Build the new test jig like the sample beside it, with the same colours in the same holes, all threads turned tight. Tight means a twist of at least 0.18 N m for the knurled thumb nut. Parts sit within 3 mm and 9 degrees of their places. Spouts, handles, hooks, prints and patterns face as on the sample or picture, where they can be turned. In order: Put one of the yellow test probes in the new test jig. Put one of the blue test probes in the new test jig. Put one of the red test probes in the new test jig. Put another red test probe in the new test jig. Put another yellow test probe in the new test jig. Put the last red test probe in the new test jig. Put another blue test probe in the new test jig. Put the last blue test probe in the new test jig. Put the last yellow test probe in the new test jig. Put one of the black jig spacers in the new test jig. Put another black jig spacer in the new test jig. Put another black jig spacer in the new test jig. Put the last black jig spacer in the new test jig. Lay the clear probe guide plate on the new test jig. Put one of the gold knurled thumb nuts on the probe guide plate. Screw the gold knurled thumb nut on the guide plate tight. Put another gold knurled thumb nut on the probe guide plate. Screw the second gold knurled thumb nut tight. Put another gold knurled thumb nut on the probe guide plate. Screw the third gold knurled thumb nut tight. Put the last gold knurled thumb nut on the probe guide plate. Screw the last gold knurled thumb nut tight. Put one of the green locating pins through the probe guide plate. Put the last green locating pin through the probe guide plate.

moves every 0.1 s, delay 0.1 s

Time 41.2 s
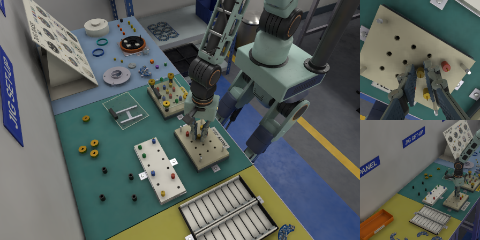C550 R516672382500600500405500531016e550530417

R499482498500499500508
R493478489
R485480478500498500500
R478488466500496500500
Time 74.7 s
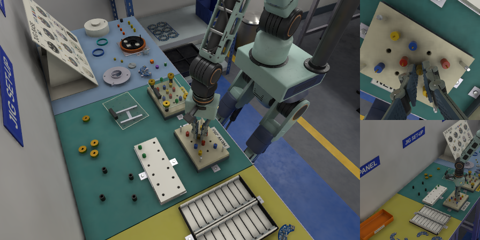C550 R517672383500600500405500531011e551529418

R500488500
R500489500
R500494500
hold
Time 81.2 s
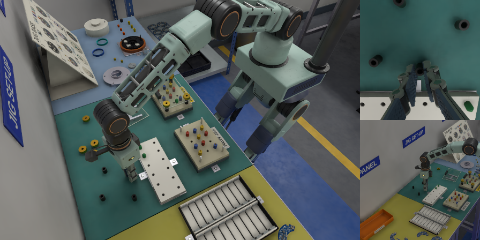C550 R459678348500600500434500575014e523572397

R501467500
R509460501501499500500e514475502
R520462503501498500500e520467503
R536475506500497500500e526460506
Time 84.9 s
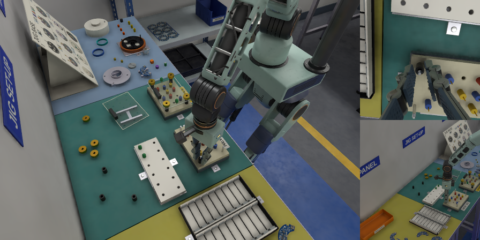C550 R516668359500600500424500565020e554535406

R467487482500511500500
R459495478500514500500
R456500477500516500500
R455501476500516500500
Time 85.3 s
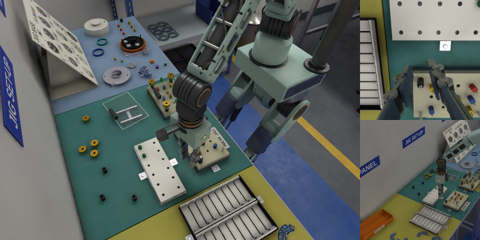C550 R504662352500600500435500576028e551538403

R454501476500516500500
R454501476499516501500
R454501475499516501500
R454500475499516501500
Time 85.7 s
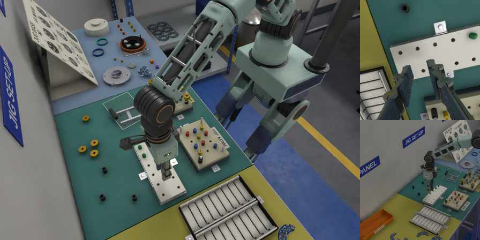C550 R485662341501600501455500589028e541552395

R457505477499515501500
R462515480499513501500
R474522486499509501500
R488524493499504501500
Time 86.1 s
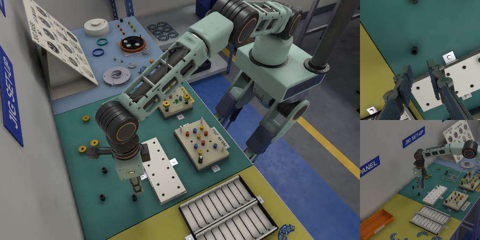C550 R467665332501600501476500597028e529575389

R497517498
R499508499
R499502499
hold
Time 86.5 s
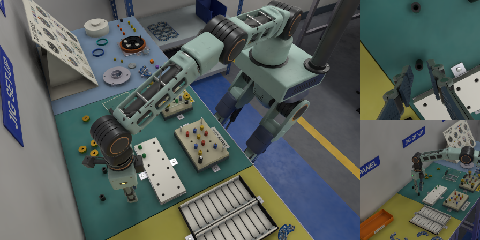C550 R464672330500600500479500598028e527583388

hold
hold
R501506500
R502512499
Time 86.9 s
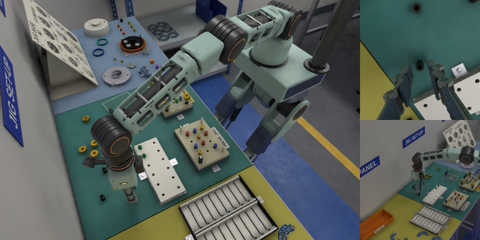C550 R464673330500600500479500598028e527583388

R502515499
R501513500
R500508501
R500502500
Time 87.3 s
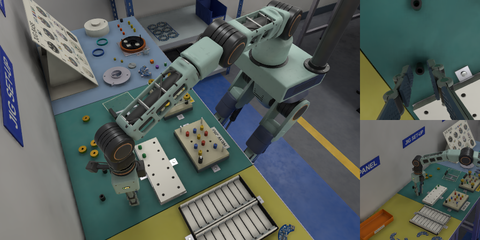C550 R464679330500600500479500598028e527585387

hold
R500500500500500500472
R500500500
hold
hold
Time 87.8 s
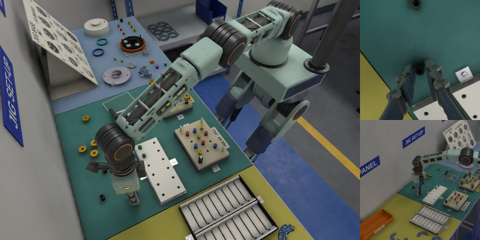C550 R464679330500600500479500598015e527585387

hold
hold
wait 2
R500497500
R500491500
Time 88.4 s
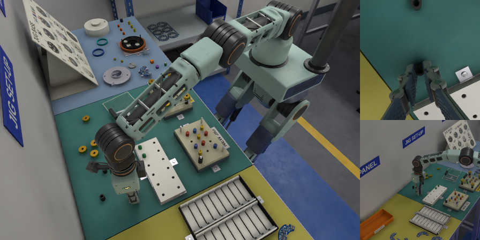C550 R464679330500600500479500598014e527585387

R500479500
R501468501
R505460508
R510461517501501500500
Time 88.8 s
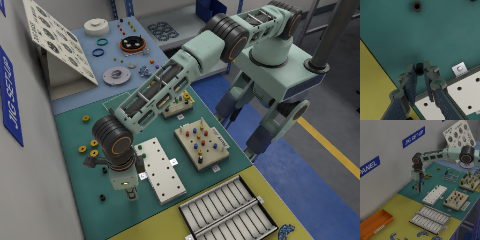C550 R465670330500600500479500598014e528581388

R518474530501502500500
R525491540501503499500
R529499546500503499500e524450519
R531500547500503499500
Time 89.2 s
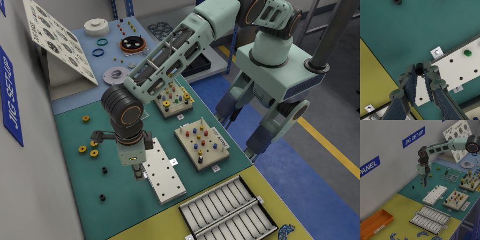C550 R471659342499600500482500598014e535559394

R531499548501503499500
R530499548502503499500
R530500548501503499500
R529500548501503499500
